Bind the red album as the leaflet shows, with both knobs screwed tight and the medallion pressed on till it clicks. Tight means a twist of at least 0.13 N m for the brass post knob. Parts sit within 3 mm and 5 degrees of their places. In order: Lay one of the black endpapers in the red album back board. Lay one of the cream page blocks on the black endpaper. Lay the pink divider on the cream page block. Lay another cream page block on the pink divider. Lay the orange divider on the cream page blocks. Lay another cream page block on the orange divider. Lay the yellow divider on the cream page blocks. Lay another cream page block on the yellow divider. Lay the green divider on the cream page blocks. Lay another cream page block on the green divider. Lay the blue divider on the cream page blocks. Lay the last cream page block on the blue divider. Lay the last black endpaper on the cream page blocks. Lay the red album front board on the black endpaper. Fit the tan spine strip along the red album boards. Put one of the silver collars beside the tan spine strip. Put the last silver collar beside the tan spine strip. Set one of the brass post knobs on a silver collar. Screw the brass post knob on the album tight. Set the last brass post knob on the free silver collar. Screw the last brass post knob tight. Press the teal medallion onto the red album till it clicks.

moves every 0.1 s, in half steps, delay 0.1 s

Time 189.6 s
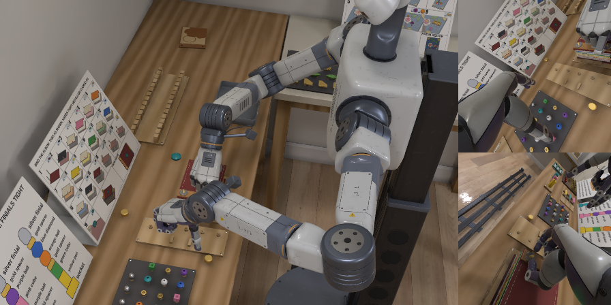C541 R503809561500600500482500402010t517529607i518563609m506545563r490542556l478542551e544775655 L484785505500600500576500435096t515512623i524395625m506394625r490460566l479460559e564721438

R500504500m500500506r500499505l500499504
R500506500t500495500i499505499m500500506r500500503l500499503
R500506500t499497500m500499505r500500502l501498503
R501496506t499497500i499503500m500499504r500500502
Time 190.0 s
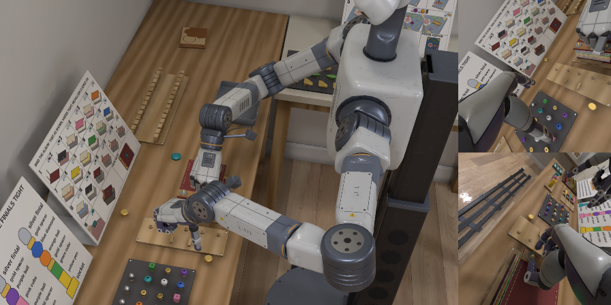C541 R503809561499600500482500402015t518526606i517568608m506544570r490541562l478540555e544776655 L484785505500600500576500435096t515512623i524395625m506394625r490460566l479460559e564721438

R501476514r500500502l501499502
R501458532t500499500i500501500r500500502l500500501
R504448552r500500502l500501501
R507452579500504500500r500500502 L508502505500494500500t500489502i500513501m500513501
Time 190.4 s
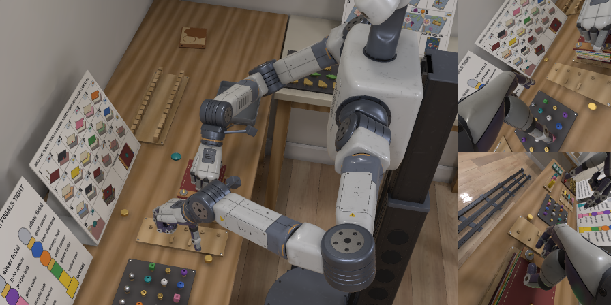C541 R503806564499600500482500402019t517523606i517570608m506543574r490540564l479538558e544774657 L484785505500600500576500435096t515512623i524395625m506394625r490460566l479460559e564721438

R508458599500514500500l500501501 L523506514500486500500
R510466613500526498500 L538526523498474500500t500486501i500512500m500512500
R512474621500536498500l500500501 L548552530498460498500t499490499i500509499m500511499
R511478631500544498500 L549580532500448498500t499491500i500511500m500512500
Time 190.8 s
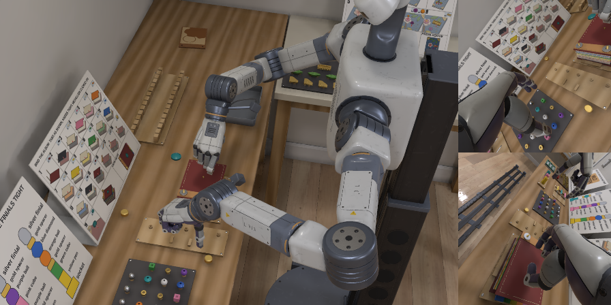C541 R504797582499600500473500404019t517523606i517570608m506543574r490540566l479539559e550771672 L487787508500600500581500442078t516501625i524408626m506407626r490460566l479460559e565719438

R510480639500550500500 L547602532500438500500t500489500i500512500m500512500
R512478644500554500500 L546610530500436502500t500488500i500512500m500512500
R514478644500554498500 L546602530500442502500i500511500m500512500e484614525
R512478644500552498500 L546584530500454502500t500491500i500505500m500505500
